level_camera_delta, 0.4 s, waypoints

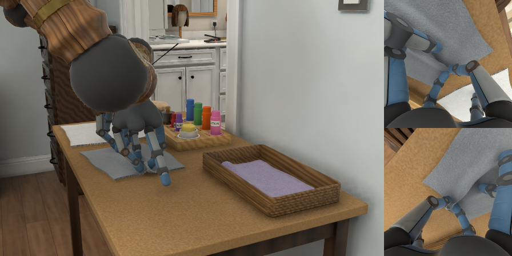R -134 389 1019, 0 100 0, 84 0 54, 3, tips 0 1 176, 137 0 164, 0 23 176, -136 0 166. L -214 390 1206, -1 100 0, -84 -1 -54, 2, tips 0 13 175, 116 0 176, 1 -8 173, -127 0 173. Base. Camera 408, 0 27 96, 100 0 0

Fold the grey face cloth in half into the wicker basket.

R500498501500500500497t500510494i486500509m500485492r508500506 L500499500500500500498t500493496i499500500m499508495r497500498 B500500500
